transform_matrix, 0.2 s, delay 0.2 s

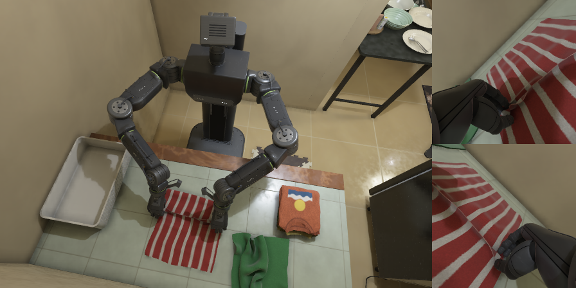R 646 -116 881, -6 0 -100, 100 0 -6, 12, tips 13 29 103, 17 53 106, 4 55 105, -12 57 104, -26 58 94. L 656 115 881, -6 0 -100, -100 0 6, 10, tips 13 -30 104, 19 -51 106, 3 -54 105, -12 -54 104, -26 -57 94. Base. Camera 826 125 1909, -46 -7 -89, -19 98 2
right matrix: 0.001 0.998 -0.057 0.646 1.000 -0.001 -0.002 -0.116 -0.002 -0.057 -0.998 0.881; gripper: 0.012; thumb: 0.013 0.029 0.103; index: 0.017 0.053 0.106; middle: 0.004 0.055 0.105; ring: -0.012 0.057 0.104; little: -0.026 0.058 0.094
left matrix: -0.001 -0.998 -0.058 0.656 -1.000 0.001 0.001 0.115 -0.001 0.058 -0.998 0.881; gripper: 0.010; thumb: 0.013 -0.030 0.104; index: 0.019 -0.051 0.106; middle: 0.003 -0.054 0.105; ring: -0.012 -0.054 0.104; little: -0.026 -0.057 0.094
base: 0.000 0.000 0.000

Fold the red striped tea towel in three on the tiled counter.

right matrix: 0.001 1.000 0.021 0.641 1.000 -0.001 -0.002 -0.115 -0.002 0.021 -1.000 0.882; gripper: 0.047; thumb: 0.013 0.010 0.104; index: 0.017 0.069 0.106; middle: 0.003 0.069 0.105; ring: -0.010 0.069 0.102; little: -0.024 0.071 0.092
left matrix: -0.001 -1.000 0.026 0.650 -1.000 0.001 0.006 0.115 -0.006 -0.026 -1.000 0.881; gripper: 0.047; thumb: 0.013 -0.009 0.105; index: 0.017 -0.069 0.105; middle: 0.003 -0.069 0.105; ring: -0.011 -0.069 0.102; little: -0.024 -0.070 0.092
